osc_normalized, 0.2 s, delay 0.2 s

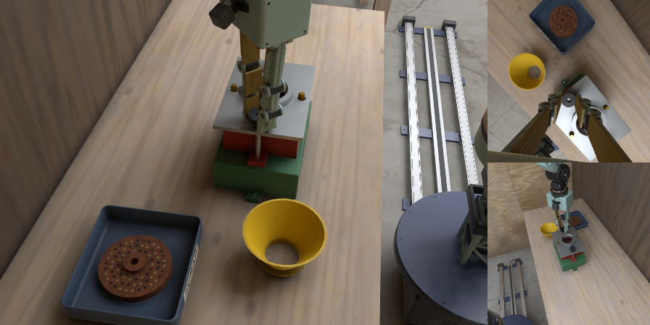R 639 364 1010, 0 0 -100, 67 -74 0, 34. Camera 543 1009 1555, 13 -69 -72, -98 -19 1

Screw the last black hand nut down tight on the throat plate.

[0.000, 0.000, 0.000, 0.000, 0.000, 0.000, 0.50]
